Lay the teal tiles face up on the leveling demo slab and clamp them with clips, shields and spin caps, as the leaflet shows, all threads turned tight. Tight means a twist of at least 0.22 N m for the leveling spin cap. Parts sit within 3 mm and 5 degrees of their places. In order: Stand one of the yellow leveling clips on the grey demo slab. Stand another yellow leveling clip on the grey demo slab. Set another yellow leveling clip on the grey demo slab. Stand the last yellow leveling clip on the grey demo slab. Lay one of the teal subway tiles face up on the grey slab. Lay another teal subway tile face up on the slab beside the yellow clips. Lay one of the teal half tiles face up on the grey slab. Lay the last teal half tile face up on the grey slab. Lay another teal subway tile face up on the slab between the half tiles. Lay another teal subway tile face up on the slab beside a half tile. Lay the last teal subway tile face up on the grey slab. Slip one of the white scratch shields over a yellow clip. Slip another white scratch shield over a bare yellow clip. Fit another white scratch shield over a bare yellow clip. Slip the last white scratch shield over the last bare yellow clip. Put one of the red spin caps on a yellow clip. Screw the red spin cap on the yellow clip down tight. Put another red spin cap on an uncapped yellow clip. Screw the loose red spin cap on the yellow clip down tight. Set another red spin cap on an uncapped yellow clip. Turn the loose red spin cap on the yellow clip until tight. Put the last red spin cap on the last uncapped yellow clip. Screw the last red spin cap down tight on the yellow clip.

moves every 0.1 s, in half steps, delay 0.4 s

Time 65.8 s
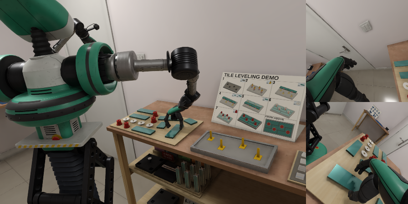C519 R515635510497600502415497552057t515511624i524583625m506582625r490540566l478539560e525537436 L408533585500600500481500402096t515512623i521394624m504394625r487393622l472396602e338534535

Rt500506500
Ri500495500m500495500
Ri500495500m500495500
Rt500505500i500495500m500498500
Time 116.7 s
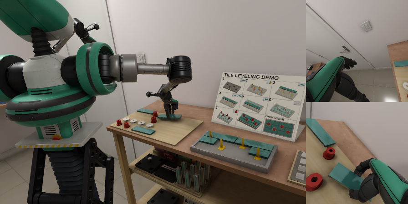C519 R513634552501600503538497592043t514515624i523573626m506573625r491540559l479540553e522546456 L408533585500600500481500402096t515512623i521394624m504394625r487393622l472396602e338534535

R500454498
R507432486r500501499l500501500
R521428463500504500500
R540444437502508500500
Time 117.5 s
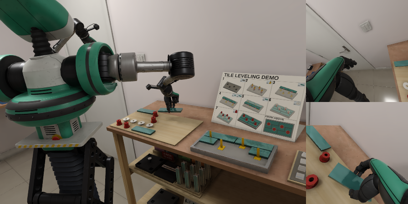C519 R516621548501600503540497592043t514515624i523573626m506573625r490542556l478542551e524541450 L407533585501600500481500402096t515512623i521394624m504394625r487393622l472396602e338534535

R561496398502512500500
R561498398500512500500e476472419
R561498398500512500500
R561498398502510500500
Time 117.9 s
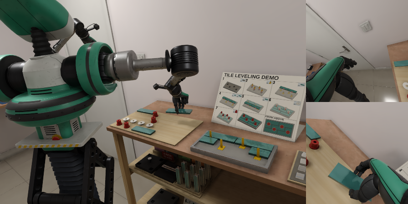C519 R528618528501600505546495588043t514515624i523573626m506573625r490542556l478542551e524534431 L408533585500600500481500402096t515512623i521394624m504394625r487393622l472396602e338534535

R561500396502510498500
R559500398502512498500
R559500398502514500500
R559500398502514500500
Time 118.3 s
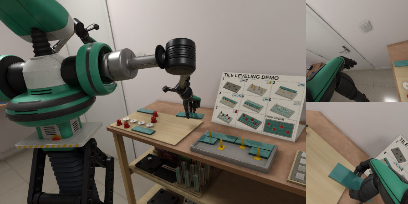C519 R540618507502600506554494584043t514515624i523573626m506573625r490542556l478542551e519527414 L408533585500600500481500402096t515512623i521394624m504394625r487393622l472396602e338534535

R561502398502514498500
R561502398504514497500
R561502398504516497500
R559502398504516499500
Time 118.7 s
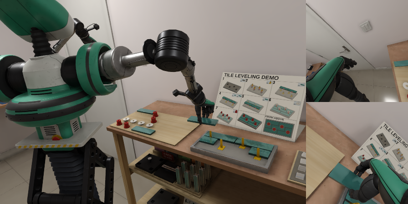C519 R552618486504600508560491579043t514515624i523573626m506573625r490542556l478542551e513521402 L408533585500600500481500402096t515512623i521394624m504394625r487393622l472396602e338534535

R558502401502516500500
R549512417502514498500
R532526447502510498500
R515540475
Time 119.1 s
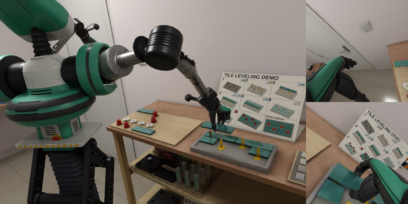C519 R564619465506599510568489572043t514515624i523573626m506573625r490542556l478542551e507517395 L408533585500600500481500402096t515512623i521394624m504394625r487393622l472396602e338534535

R506546491500502498500
R502538498
R498518502
hold
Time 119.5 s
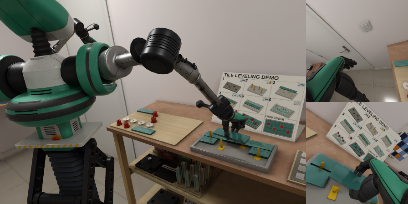C519 R573623451508599511574487566043t514515624i523573626m506573625r490542556l478542551e504519392 L408533585501600500481500402096t515512623i521394624m504394625r487393622l472396602e338534535

hold
R500498500
R500500500502494500500
R498500500502486500500
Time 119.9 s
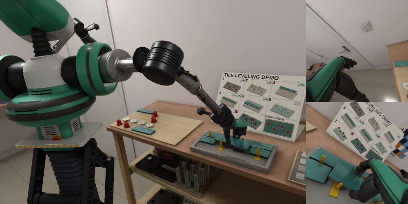C519 R573629450508599511574487566043t514515624i523573626m506573625r490542556l478542551e505526391 L408533585500600500481500402096t515512623i521394624m504394625r487393622l472396602e338534535

R498500498502480500500e519480523
R498500500500480500500
R500502500500484498500e517484523
hold
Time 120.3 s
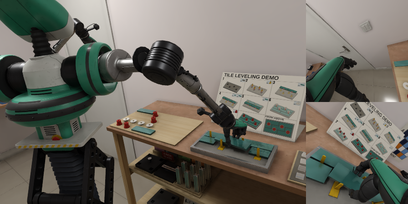C519 R573629450508599512572486568043t514515624i523573626m506573625r490542556l478542551e505526391 L408533585500600500481500402096t515512623i521394624m504394625r487393622l472396602e338534535

R500508500
R500516500
R500520500
R500512500
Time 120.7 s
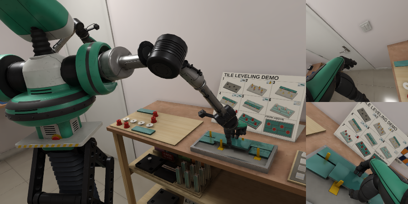C519 R573630450508599512563485576043t514515624i523573626m506573625r490542556l478542551e508523396 L408533585500600500481500402096t515512623i521394624m504394625r487393622l472396602e338534535

R500504500
hold
R498500500t500511499i500495499m500495499
Rt500501500i500500501m500500501
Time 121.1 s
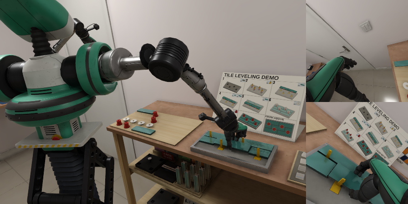C519 R573633450508599513563485576043t514515624i523573626m506573625r490542556l478542551e509526397 L408533585500600500481500402096t515512623i521394624m504394625r487393622l472396602e338534535

Rt500499500i500501500m500501500
Rt500499500i500502500m500502500
Rt500499500i500502500m500503500
Rt500498500i500503500m500504500
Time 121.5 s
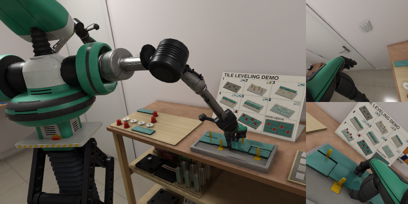C519 R573633450508599513563485576043t514514625i523573626m506573625r490542556l478542551e509526397 L408533585500600500481500402096t515512623i521394624m504394625r487393622l472396602e338534535

Rt501496500i500507500m500510500r500500503l501498502
Rt501497500m500507500r500499504l500499503
Rt501500500m500504500r500497505l501498506
Rt500502500r500499505l500499504
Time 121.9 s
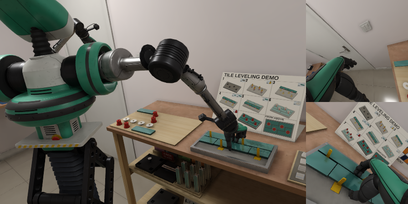C519 R573633450508599513563485576047t514512625i523575626m506574625r490542556l478542551e509526396 L408533585500600500481500402096t515512623i521394624m504394625r487393622l472396602e338534535

Rr500499504
Rt500502500r500501503l500500502
Rr500500502
Rr500500502l500500502
